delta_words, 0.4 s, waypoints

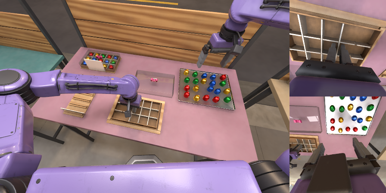R 288 360 393, 0 100 0, 100 0 3, 94. L -67 585 286, 0 100 0, -98 0 22, 17. Base. Head -2 58. Camera 1464, 0 85 53, 100 0 0

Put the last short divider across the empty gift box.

R right 0 L left 33 up 42 cw 11 B500500500
